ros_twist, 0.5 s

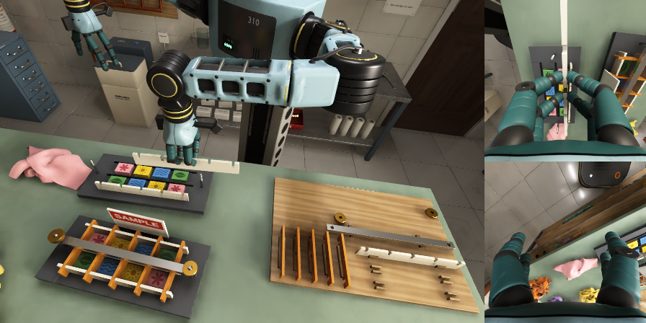R 383 -361 1096, 0 0 -100, 0 100 0, 112, tips 19 -66 131, 19 66 131, -19 66 131, -19 -66 131. L 471 105 1039, -2 1 -100, 86 51 -1, 0, tips 19 7 130, 19 -8 130, -19 -8 131, -19 8 131. Base. Camera 734 432 1500, -56 -35 -75, -60 80 7

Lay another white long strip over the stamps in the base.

right_twist: {linear: {x: 0.000, y: -0.001, z: 0.000}, angular: {x: 0.00, y: 0.00, z: 0.00}}
right_gripper: {position: 0.112}
right_thumb: {thumb_x: 0.000, thumb_y: 0.000, thumb_z: 0.000}
right_index: {index_x: 0.000, index_y: 0.000, index_z: 0.000}
right_middle: {middle_x: 0.000, middle_y: 0.000, middle_z: 0.000}
right_ring: {ring_x: 0.000, ring_y: 0.000, ring_z: 0.000}
left_twist: {linear: {x: 0.058, y: -0.191, z: -0.149}, angular: {x: 0.00, y: 0.00, z: 0.00}}
left_gripper: {position: 0.000}
left_thumb: {thumb_x: 0.000, thumb_y: 0.000, thumb_z: 0.000}
left_index: {index_x: 0.000, index_y: 0.000, index_z: 0.000}
left_middle: {middle_x: 0.000, middle_y: 0.000, middle_z: 0.000}
left_ring: {ring_x: 0.000, ring_y: 0.000, ring_z: 0.000}
cmd_vel: {linear: {x: 0.000, y: 0.000}, angular: {z: 0.000}}
